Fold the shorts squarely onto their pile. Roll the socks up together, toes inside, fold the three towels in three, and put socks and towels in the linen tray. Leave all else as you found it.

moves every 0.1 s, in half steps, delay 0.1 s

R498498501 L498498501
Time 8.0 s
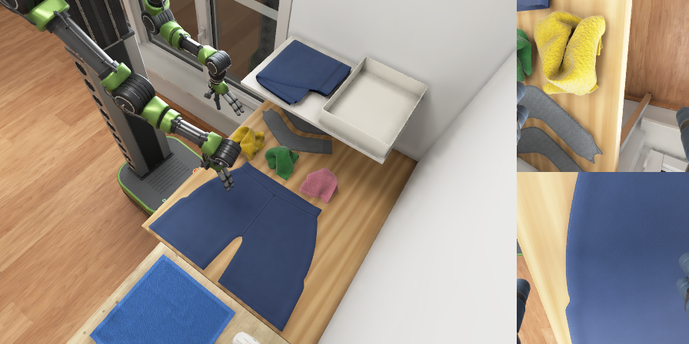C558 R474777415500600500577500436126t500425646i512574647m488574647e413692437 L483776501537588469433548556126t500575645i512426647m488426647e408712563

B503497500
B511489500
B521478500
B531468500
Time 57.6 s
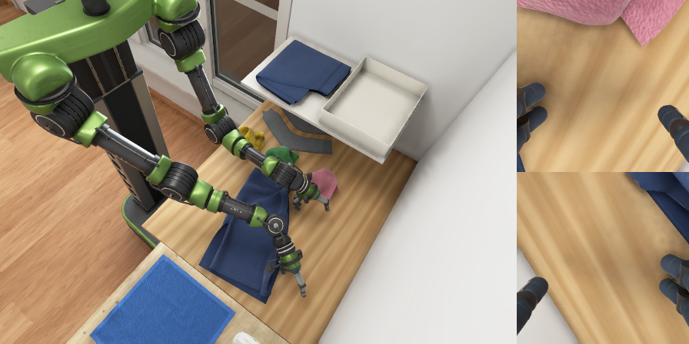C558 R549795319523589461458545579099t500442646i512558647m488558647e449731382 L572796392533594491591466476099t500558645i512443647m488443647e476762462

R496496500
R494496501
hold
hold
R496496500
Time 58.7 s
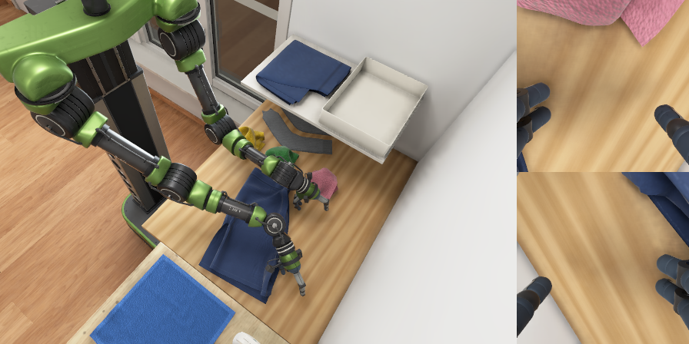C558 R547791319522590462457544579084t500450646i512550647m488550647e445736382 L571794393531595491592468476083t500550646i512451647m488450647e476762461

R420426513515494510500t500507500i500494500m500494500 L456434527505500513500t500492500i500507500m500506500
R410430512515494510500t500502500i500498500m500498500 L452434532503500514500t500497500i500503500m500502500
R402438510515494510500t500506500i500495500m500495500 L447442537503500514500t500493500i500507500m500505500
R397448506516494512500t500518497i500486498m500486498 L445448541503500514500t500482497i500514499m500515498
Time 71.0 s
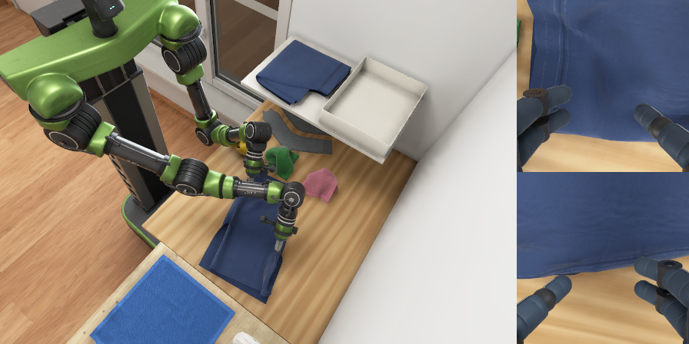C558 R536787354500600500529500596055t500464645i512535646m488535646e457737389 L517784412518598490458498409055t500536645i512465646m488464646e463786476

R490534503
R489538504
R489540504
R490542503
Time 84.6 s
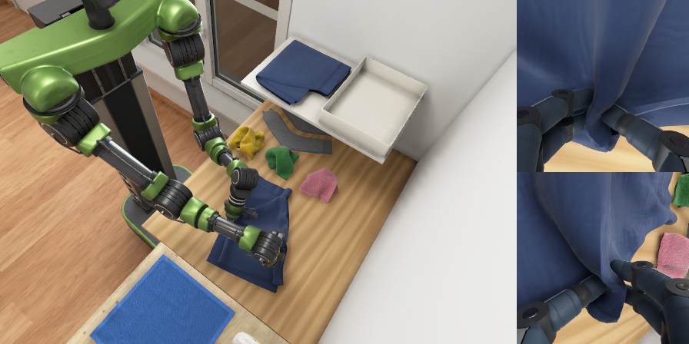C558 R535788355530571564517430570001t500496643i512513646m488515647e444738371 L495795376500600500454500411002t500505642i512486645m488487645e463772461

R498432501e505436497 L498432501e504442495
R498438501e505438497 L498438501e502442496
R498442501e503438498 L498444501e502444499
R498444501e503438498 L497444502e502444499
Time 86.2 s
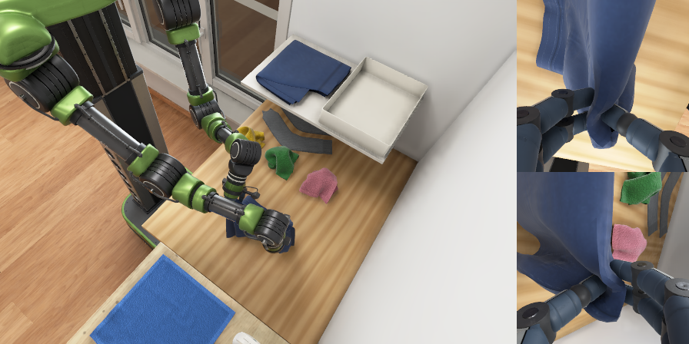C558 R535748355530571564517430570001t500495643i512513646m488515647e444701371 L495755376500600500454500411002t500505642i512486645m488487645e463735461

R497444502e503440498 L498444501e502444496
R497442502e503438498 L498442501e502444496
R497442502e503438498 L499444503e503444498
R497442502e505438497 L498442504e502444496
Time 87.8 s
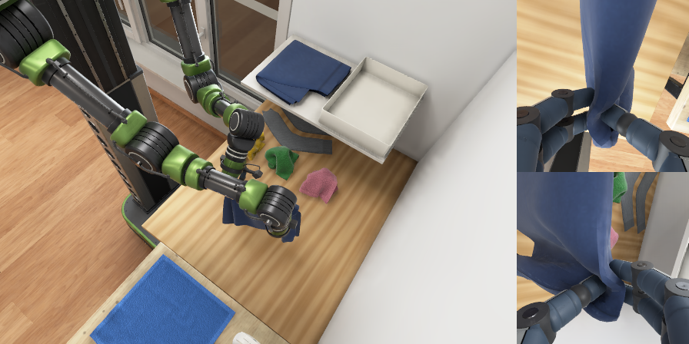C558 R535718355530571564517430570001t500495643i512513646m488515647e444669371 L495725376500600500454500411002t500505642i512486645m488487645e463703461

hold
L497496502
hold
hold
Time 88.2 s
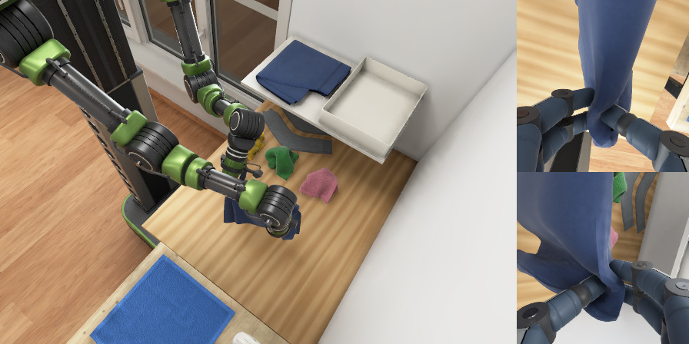C558 R535718355530571564517430570001t500495643i512513646m488515647e444669371 L495725377500600500455500411002t500505642i512486645m488487645e463703462

hold
hold
hold
hold
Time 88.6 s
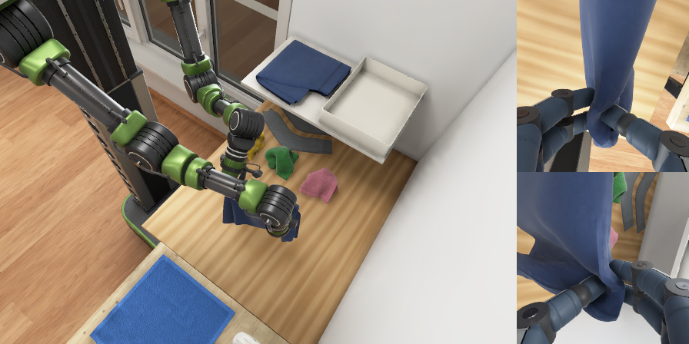C558 R535718355530571564517430570001t500495643i512513646m488515647e444669371 L495725377500600500454500411002t500505642i512486645m488487645e463703462

hold
hold
hold
hold
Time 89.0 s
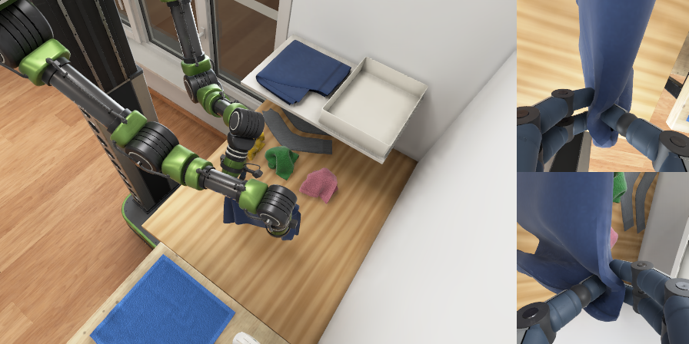C558 R535718355530571564517430570001t500495643i512513646m488515647e444669371 L495725377500600500454500411002t500505642i512486645m488487645e463703462

hold
hold
hold
hold
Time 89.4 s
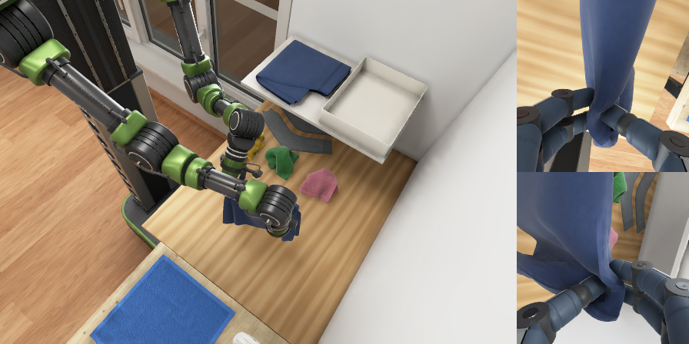C558 R535718355530571564517430570001t500495643i512513646m488515647e444669371 L495725377500600500454500411002t500505642i512486645m488487645e463703462

hold
hold
hold
hold
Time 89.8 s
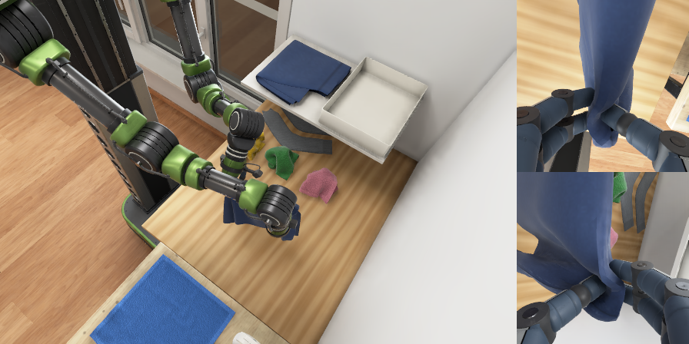C558 R535718355530571564517430570001t500495643i512513646m488515647e444669371 L495725377500600500454500411002t500505642i512486645m488487645e463703461

hold
hold
hold
hold
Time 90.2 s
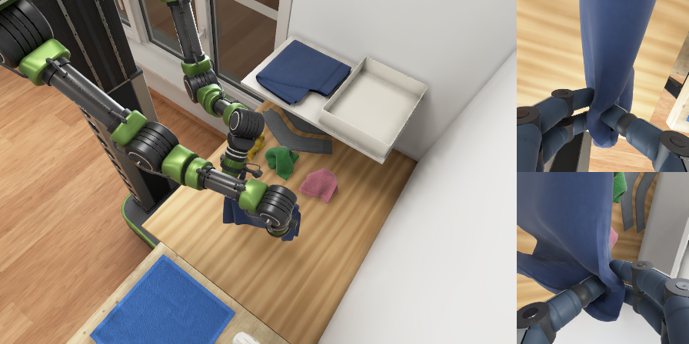C558 R535718355530571564517430570001t500495643i512513646m488515647e444669371 L495725377500600500454500411002t500505642i512486645m488487645e463703461

hold
hold
hold
hold
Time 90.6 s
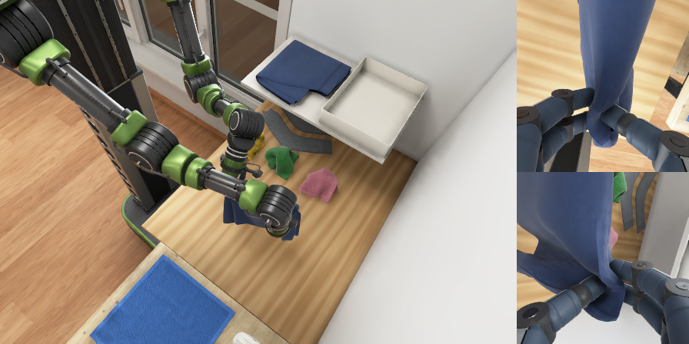C558 R535718355530571564517430570001t500495643i512513646m488515647e444669371 L495725377500600500454500411002t500505642i512486645m488487645e463703461

R494500494500506500500 L500496500500504500500
R491504484500512500500 L502494499500510500500
R486508471499520498500 L504492500499518498500
R483510462499526498500 L509492500499524498500
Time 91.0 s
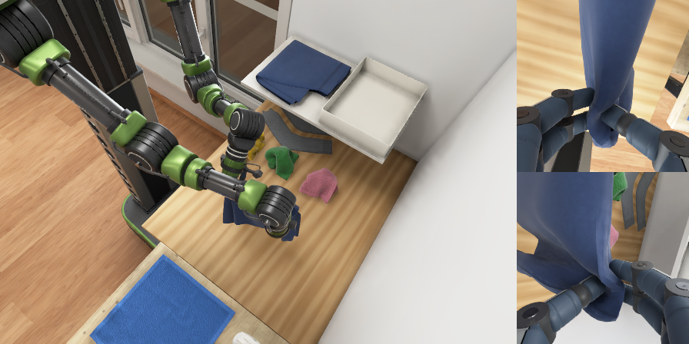C558 R534719353532571563520430569001t500495643i512513646m488515647e442670371 L495724376500600500452500412002t500505642i512486645m488487645e464702461

R482510457498532497500 L515492498498528497500
R483508454498534497500 L518490499498530497500
R485508458498534497500 L522488499498530497500
R490504462498534497500 L527486499498530497500
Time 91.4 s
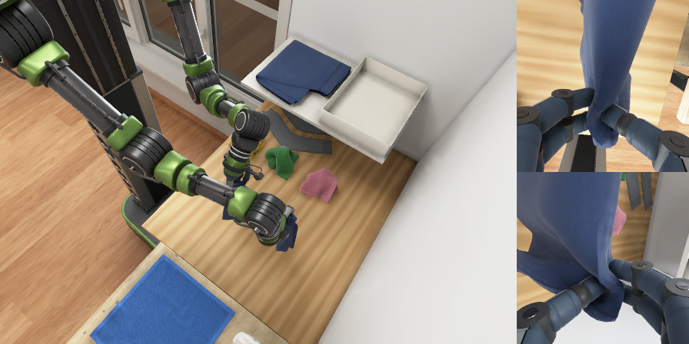C558 R532721345544571555531430565001t500495643i512513646m488515647e437675370 L498723376502600499438500421001t500505642i512486645m488487645e466701458

R493502467499534498500 L530488499500530496500
R498500471499532498500 L530488499501528493500
R500498479500526496500 L525490500504524486500
R502498483501522495500 L521490500507518480500
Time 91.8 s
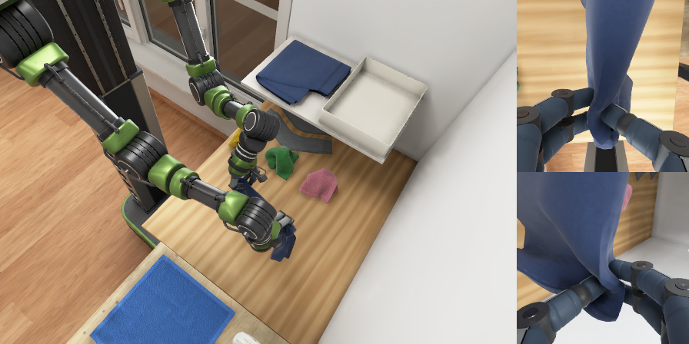C558 R532722339554571545542430558001t500496643i512513646m488514647e435678370 L503722375505600498426502433001t500505642i512486646m488488645e470699455

R501496486503518494500 L518492499508516474500
R502496487503516494500 L518492499509514472500
R502496487503516494500 L520492498508514470500
R505494488502516492500 L522492499510514469500
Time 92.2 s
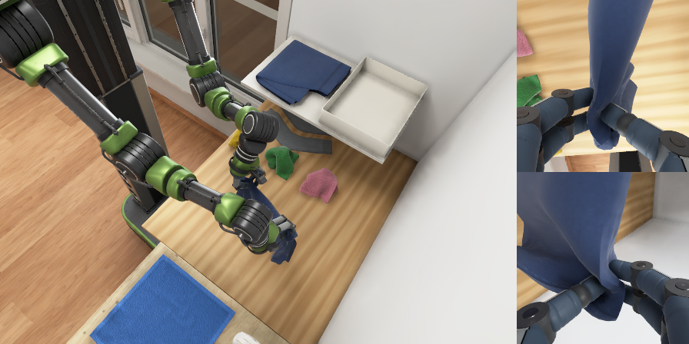C558 R533721337561568540545428553001t500496643i512513646m488514647e433679370 L507721375519598502421516440001t500505642i512486646m488488645e469698452

R505494488502516492500 L524492498510514469500
R505492488502516492500 L527494499510514469500
R505492488503516494500 L528494500508514470500
R505492488503516494500 L528494500508514470500
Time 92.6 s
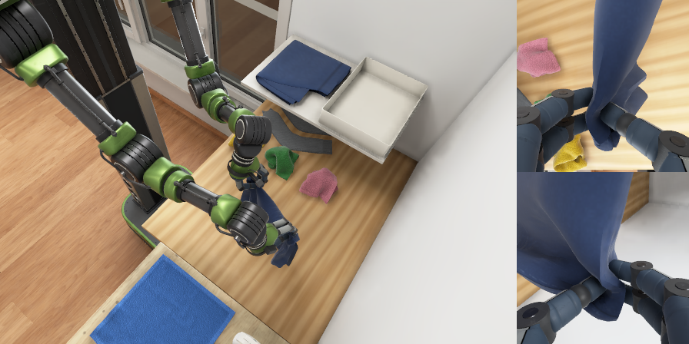C558 R534721334568565535547425547001t500496643i512513646m488514647e432681370 L512720374536593505421533448001t500505642i512486646m488488645e468697450

R504492491505516493500 L529494502510514469500
R504490491505516493500 L531492501510514469500
R505490493503516494500 L529492502510514469500
R503490494503514494500 L529492502509514472500
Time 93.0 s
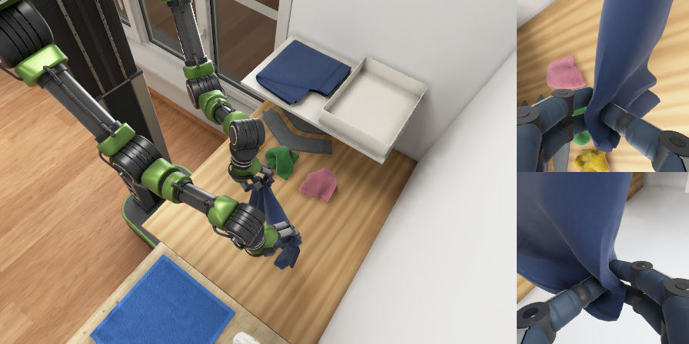C558 R536719331574561530548422540001t500496643i512513646m488514647e431682370 L519719374554584507425551458001t500505642i512486646m488488645e466697449

R501490495503514494500 L530492504509514472500
R502490496502516492500 L528492505508514470500
R501488497502516492500 L527492507510514469500
R500486500502516492500 L526490508510514469500
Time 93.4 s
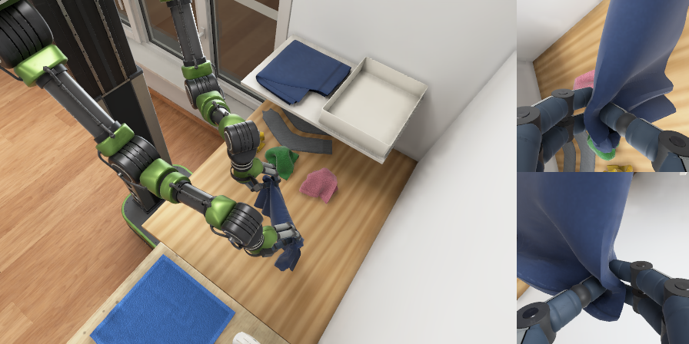C558 R536718330578558525548420535001t500496643i512513646m488514647e429683371 L524718374566575506431564466001t500505642i512486646m488487645e465698450

R498484504503518489500 L528484512508516470500t500478486i500523489
R497478506503520485500 L530480515506520474500
R495470512502520483500 L532472521505524476500
R495460519501522481500 L535462526503526477500
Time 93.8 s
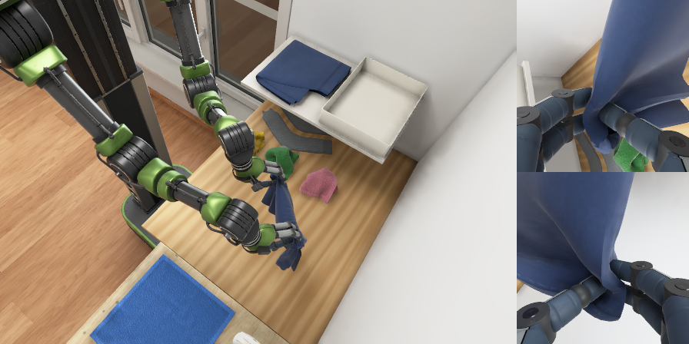C558 R536715330584552517546416529001t500496643i512513646m488514647e426687374 L529715376578563502439576476001t500505642i512486646m488487645e463700453

R495450524500522479500 L537450529503526477500
R494442529502522478500 L538442531503526477500
R494436531502522478500 L538436531503526477500
R494432533502522478500 L538432531503526477500
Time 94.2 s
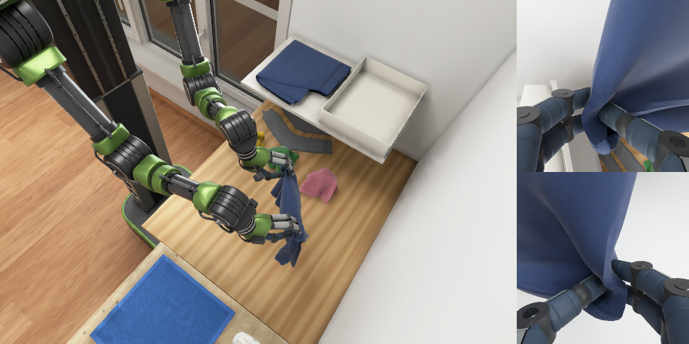C558 R536706334591541505539410522001t500496643i512513646m488514647e421693379 L536706381585552490447584488001t500504642i512486646m488487645e463701457

R496428534500522479500 L538428531503526477500
R496426534500522479500t500525484 L537426529503524477500
R498426533502524478500 L536424528503524477500
R502426531502524478500 L538426527503524477500
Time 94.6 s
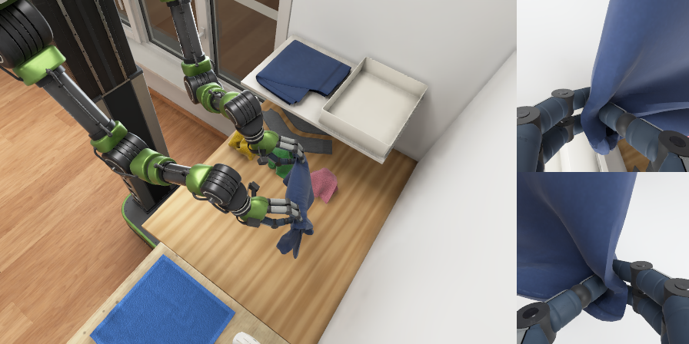C558 R536695339595531494532407518000t500496643i512512646m488514647e418696384 L542695384588542479456590496001t500504642i512486646m488487645e464702460

R502426529499524478500 L541426523502526478500
R506426527495524480500 L541426520501526481500
R508426526492526482500 L544426516497526483500
R509426525493526483500 L545424514497526486500
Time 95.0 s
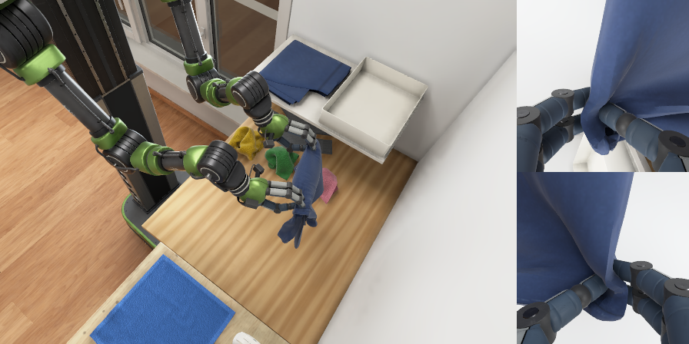C558 R537681343596518478522404515000t500496643i512512646m488514647e418697388 L550681388588532464467594503001t500504642i512486646m488487645e468702461

R509424525491528484500 L545424511495526487500
R508424523491526484500 L546424508495524487500
R508424523491526484500 L545424507495524487500
R510424522491526484500 L547424506495524487500
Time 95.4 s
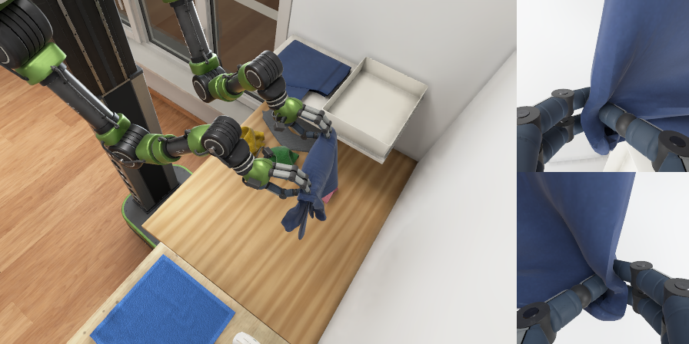C558 R538670346593510465517403517000t500496643i512512646m488514647e421696392 L557671389584525452474596505001t500504642i512486646m488487645e474699460

R510426522491526484500 L548424503495524487500
R510424522491526484500 L547424501496524489500
R510426522491524484500 L547424498496524489500
R511426519492524486500 L545426498496522489500
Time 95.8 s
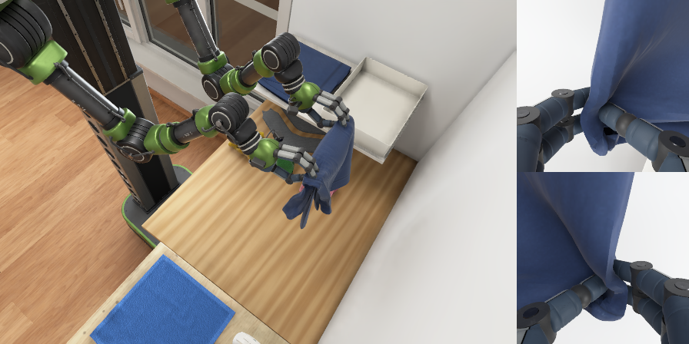C558 R541658350587500451511402519000t500496643i512512646m488514647e427693396 L566658389578519440481598505001t500504642i512486646m488487645e484695458

R509438516493520488500 L537436497497518490500
R505450513494516490500 L528448496498514492500
R500470509 L515468498497510495500
R498482504
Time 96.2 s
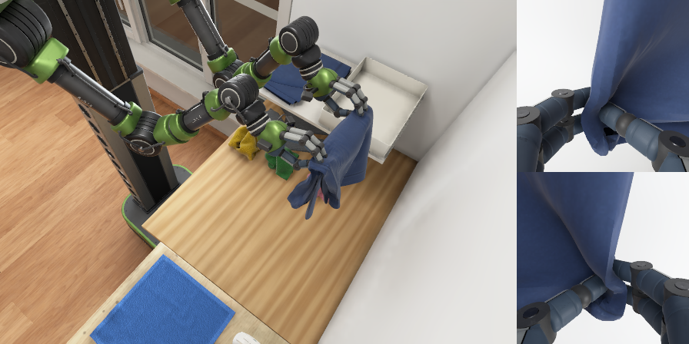C558 R543648352581493442507403522000t500496643i512513646m488514647e432690398 L572648388572514432486599506001t500504642i512486646m488487645e491690457

hold
hold
hold
hold
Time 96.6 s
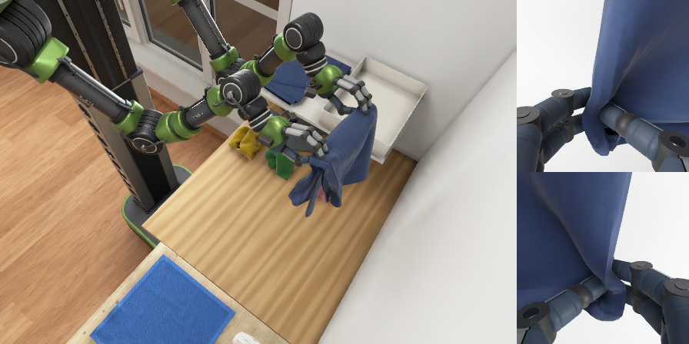C558 R543647352581492441506403522000t500496643i512513646m488514647e432689399 L573647388571513431487599505001t500504642i512486646m488487645e492690457

hold
hold
hold
hold
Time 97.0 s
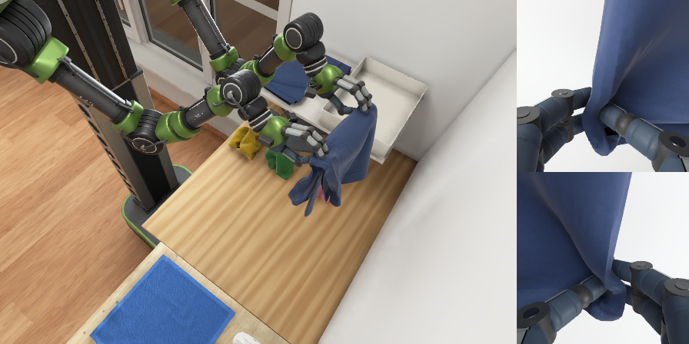C558 R543647353581492441506403522000t500496643i512512646m488514647e432689399 L573647388571513431487599505001t500504642i512486646m488487645e492690457

hold
hold
hold
hold
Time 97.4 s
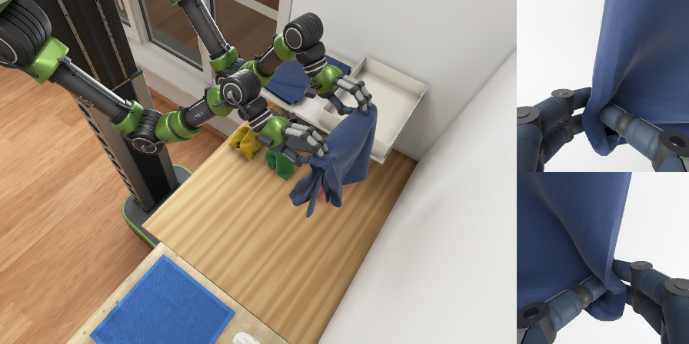C558 R543647352581492441506403522000t500496643i512512646m488514647e432689399 L573647388571513431487599505001t500504642i512486646m488487645e492690457

hold
hold
hold
hold
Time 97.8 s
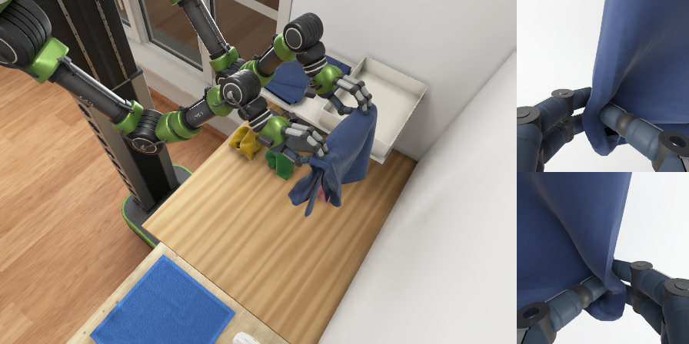C558 R543647352581492441506403522000t500496643i512512646m488514647e432689399 L573647388571513431487599505001t500504642i512486646m488487645e492690457

hold
hold
B496502500
B487505500
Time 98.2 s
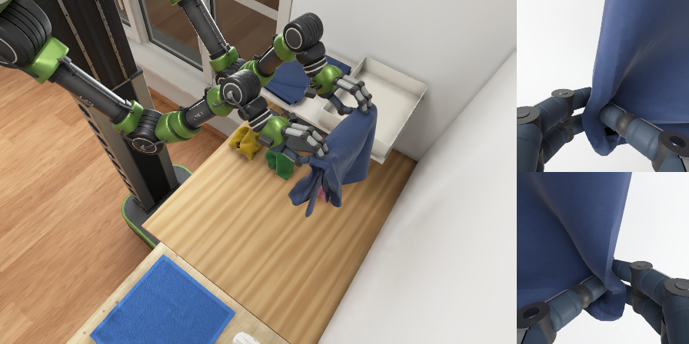C558 R543647353581492441506403522000t500496643i512512646m488514647e432689399 L573647388571513431487599505001t500504642i512486646m488487645e492690458

B474509500
B463514501
R487488517499502498500 B454517501
B447520501
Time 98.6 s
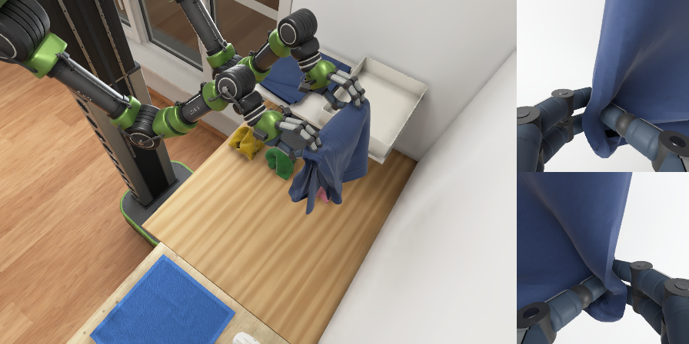C558 R537648363581492442506403522000t500496643i512512646m488514647e424690413 L567647398571513431487599505001t500504642i512486646m488487645e483690472

B442521501
B441522501
R501502493 B443521501
B447520501
